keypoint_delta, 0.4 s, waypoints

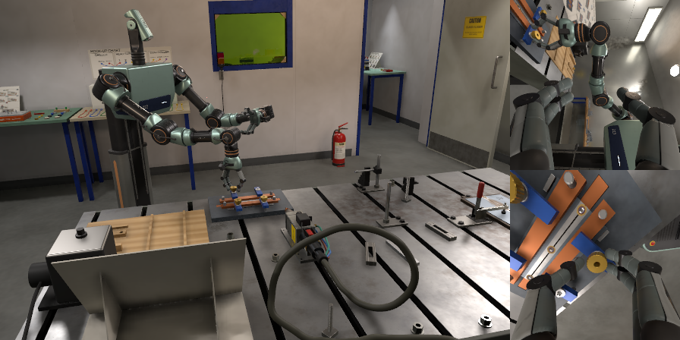R -117 636 1539, 0 100 0, -84 0 55, 29, tips 0 -24 145, 12 22 147, -12 22 147. L -72 413 1814, -52 4 -85, -8 -100 0, 64, tips 0 41 146, 12 -40 147, -12 -40 147. Base. Camera 707, -1 34 94, 100 4 0

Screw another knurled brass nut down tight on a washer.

R498499500483501491521501508t500504500i500498500m500498499 L500500500500504500499495500t500499500i500500500m500500500
